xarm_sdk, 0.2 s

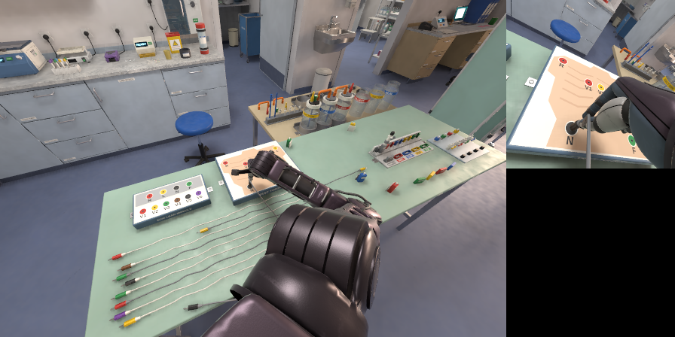R 348 -434 941, 11 8 -99, 59 -80 0, 0, tips 13 33 106, 14 45 106, 6 37 62, -8 34 56, -18 33 50. Base. Head -56 48. Camera 93 -69 1482, 37 -56 -74, -83 -55 0
arm.set_servo_cartesian([348.3, -434.1, 940.8, 179.7, -7.8, 36.5])
arm.set_gripper_position(0)
arm.move_thumb(12.6, 32.9, 105.7)
arm.move_index(13.8, 45.0, 106.0)
arm.move_middle(5.6, 37.0, 62.2)
arm.move_ring(-8.1, 33.6, 55.6)
arm.move_little(-17.9, 32.9, 50.2)
base.move(0.0, 0.0, 0.0)
head.move(-56.5, 47.6)

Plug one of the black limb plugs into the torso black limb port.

arm.set_servo_cartesian([347.9, -433.4, 930.8, 180.1, -8.0, 36.5])
arm.set_gripper_position(5)
arm.move_thumb(14.7, 52.9, 96.7)
arm.move_index(17.8, 23.0, 96.0)
arm.move_middle(5.6, 37.0, 59.2)
arm.move_ring(-8.1, 33.6, 53.6)
arm.move_little(-17.9, 32.9, 48.1)
base.move(-0.2, 0.0, 0.0)
